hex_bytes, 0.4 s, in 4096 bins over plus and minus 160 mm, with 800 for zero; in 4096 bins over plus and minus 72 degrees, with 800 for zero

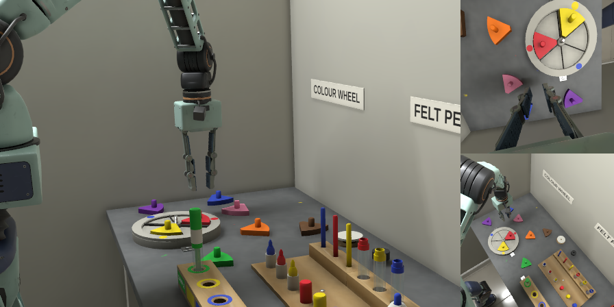R -84 353 1415, -1 100 1, -93 -1 -36, 30. Base. Camera 1239, -1 20 98, 100 5 0

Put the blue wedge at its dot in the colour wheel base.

4EC55B8638027F585DC8E800800800
